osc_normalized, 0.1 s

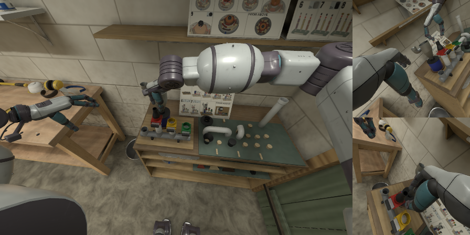R 555 155 342, 2 1 -100, 78 63 2, 39, tips 21 28 153, 30 88 155, 6 87 154. L 445 484 335, 36 -20 -91, -79 45 -42, 119, tips 21 14 152, 30 -130 154, 6 -130 154. Base. Camera 121 11 754, 65 7 -76, 11 -99 0

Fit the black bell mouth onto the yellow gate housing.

[-0.001, -0.150, -0.038, -0.001, 0.006, 0.035, 0.03, -0.001, -0.022, -0.001, -0.001, 0.020, 0.000, 0.000, 0.025, -0.001, 0.000, 0.000, 0.000, 0.000, 0.000, 0.000, -1.00, 0.000, 0.000, 0.000, 0.000, 0.000, 0.000, 0.000, 0.000, 0.000, 0.000, 0.000, 0.000]
